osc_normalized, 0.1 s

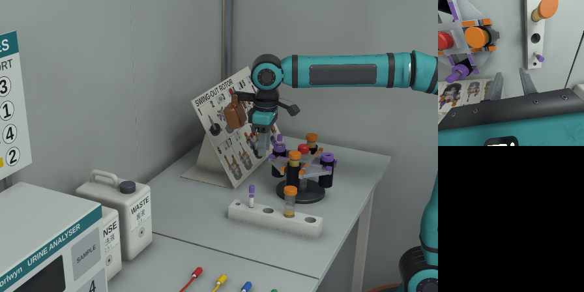R 505 222 1023, 0 -1 -100, -26 97 -1, 36. Camera -252 1646 1730, 49 -77 -40, -84 -54 1

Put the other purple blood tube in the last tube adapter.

[-0.012, 0.092, -0.048, 0.000, 0.003, 0.000, 0.35]
